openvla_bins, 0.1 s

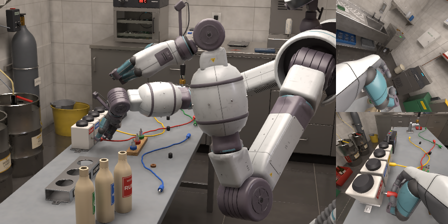R -292 125 2194, -53 83 20, 32 -2 95, 4, tips 25 40 133, 28 72 135, 9 57 78. L -125 -111 1366, -72 20 67, 52 -49 70, 20, tips 24 -30 133, 25 -87 135, 9 -54 93. Base. Camera 1586, 1 -96 -28

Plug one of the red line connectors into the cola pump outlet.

127 128 128 128 128 128 0 128 128 128 128 128 128 128 128 128 128 128 128 128 128 128 43 128 128 128 128 128 128 128 128 128 128 128 128
